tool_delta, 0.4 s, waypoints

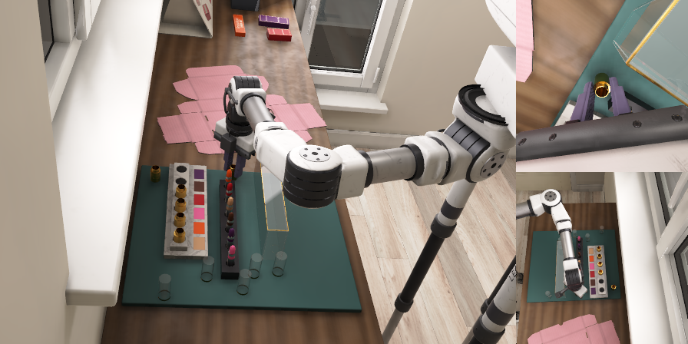R 57 880 1079, -1 100 -1, 76 0 -64, 24. Base. Camera 1723, 8 63 77, 99 -13 0

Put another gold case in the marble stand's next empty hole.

R499500493500500501477
